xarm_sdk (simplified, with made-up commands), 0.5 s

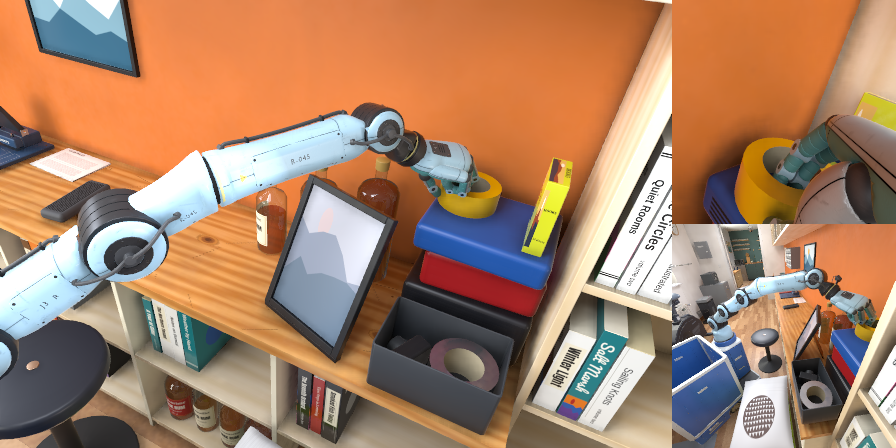R 430 -1029 313, 24 -37 -90, -29 -91 30, 22, tips 18 36 147, 28 77 149, 8 74 149, -12 48 77, -25 47 70. Camera -276 -507 784, 77 -30 -57, -32 -94 7
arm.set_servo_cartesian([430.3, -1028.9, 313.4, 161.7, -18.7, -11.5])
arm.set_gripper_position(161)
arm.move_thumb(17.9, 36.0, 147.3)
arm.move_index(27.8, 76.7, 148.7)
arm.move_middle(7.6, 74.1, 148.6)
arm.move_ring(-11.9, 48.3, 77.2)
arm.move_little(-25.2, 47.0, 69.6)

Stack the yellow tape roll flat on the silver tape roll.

arm.set_servo_cartesian([416.6, -1002.0, 352.7, 161.2, -18.9, -11.8])
arm.set_gripper_position(42)
arm.move_thumb(20.1, 61.8, 138.8)
arm.move_index(26.7, 64.4, 144.9)
arm.move_middle(7.2, 61.1, 143.6)
arm.move_ring(-11.7, 49.1, 70.7)
arm.move_little(-24.8, 47.4, 63.5)
